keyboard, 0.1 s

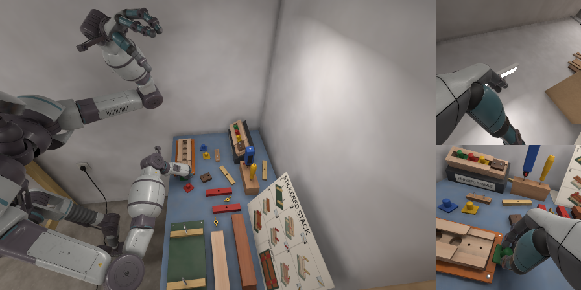R -215 922 695, -5 94 32, 100 6 -2, 16, tips 21 40 154, 34 77 155, 9 76 155. L -205 207 610, 75 54 -38, -42 83 36, 119, tips 21 14 152, 30 -130 154, 6 -130 154. Base. Camera 962, -1 70 71, 100 1 0

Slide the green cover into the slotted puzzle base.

R> r2 s1 x16 thumb 0 2 -1 index 0 -1 -1
